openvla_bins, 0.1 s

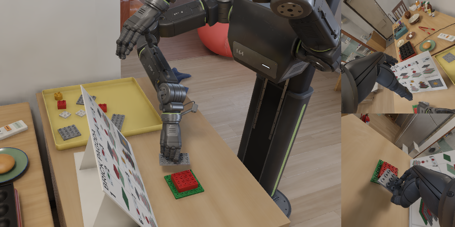R 9 139 1124, -7 80 59, 7 60 -80, 7, tips 14 24 91, 15 51 92, 5 37 58, -9 34 51, -18 34 46. L -93 -172 937, -7 81 58, 78 -32 53, 81, tips 13 10 103, 18 -89 104, 3 -90 105, -11 -90 102, -24 -88 86. Base. Camera 828, 8 -81 -58

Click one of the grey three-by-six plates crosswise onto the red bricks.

135 136 119 130 117 120 13 128 128 128 128 128 128 128 128 128 128 128 128 128 128 128 128 128 128 128 128 128 255 128 128 128 128 128 128 128 128 128 128 128 128 128 128 128 128 128 128
